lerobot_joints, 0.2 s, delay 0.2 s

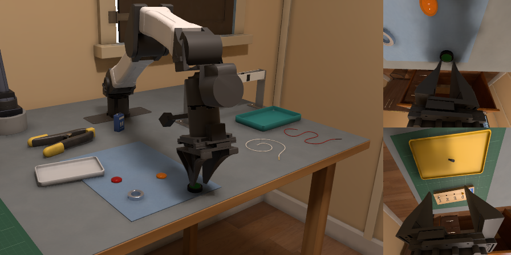R joints 1 25 74 81 89 -3, 399 -294 118, -1 2 -100, -7 100 2, 75. L joints 13 57 41 67 90 0, 560 186 27, 25 -5 -97, 22 98 0, 25. Camera 1096 -291 391, -72 61 -34, 64 77 3
{"right_j1.pos": 0.7, "right_j2.pos": 25.3, "right_j3.pos": 74.2, "right_j4.pos": 80.9, "right_j5.pos": 88.6, "right_j6.pos": -3.0, "right_grip.pos": 100, "left_j1.pos": 12.9, "left_j2.pos": 57.0, "left_j3.pos": 40.9, "left_j4.pos": 67.3, "left_j5.pos": 90.2, "left_j6.pos": 0.4, "left_grip.pos": 33}

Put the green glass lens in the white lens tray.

{"right_j1.pos": 0.7, "right_j2.pos": 25.3, "right_j3.pos": 74.2, "right_j4.pos": 80.9, "right_j5.pos": 88.6, "right_j6.pos": -3.0, "right_grip.pos": 100, "left_j1.pos": 12.9, "left_j2.pos": 56.4, "left_j3.pos": 40.9, "left_j4.pos": 66.7, "left_j5.pos": 90.2, "left_j6.pos": 0.2, "left_grip.pos": 33}
